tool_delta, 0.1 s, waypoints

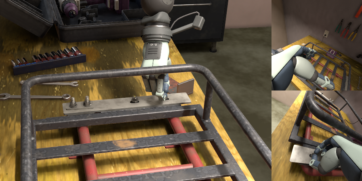R 73 491 822, 21 98 2, -29 8 -95, 0, tips 14 31 91, 16 47 93, 6 37 53, -8 37 47. L 242 119 584, -71 53 46, 44 -17 88, 81, tips 13 10 103, 18 -89 104, 3 -89 105, -11 -90 102. Camera 1470, 1 50 86, 100 -2 0

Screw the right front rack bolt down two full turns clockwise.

R500499501498501511501t505523483i506477478m500500500r500500500 L500500500500500500500
